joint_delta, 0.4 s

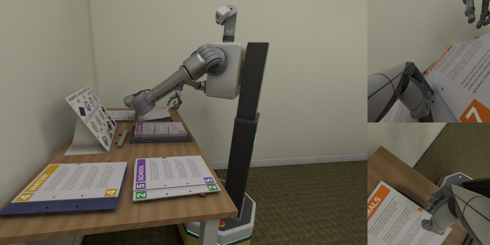R joints 31 48 -35 119 -123 97 21, 497 -170 841, 60 42 -68, -57 -38 -73, 23, tips 15 31 134, 26 70 135, 7 70 135, -11 43 71. L joints 46 27 -56 81 78 -30 -29, 693 -39 770, 16 -37 -92, -35 85 -40, 0, tips 22 -47 87, 19 -51 134, 6 -47 80, -11 -43 72. Torso joints 708. Base. Camera -190 1095 1180, 38 -87 -31, -91 -42 6

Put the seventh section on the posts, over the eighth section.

R476496482478471464482501t500500500r500500500 L500498498494502500496500t500500499i499497501m500501501r500500500 B500500500
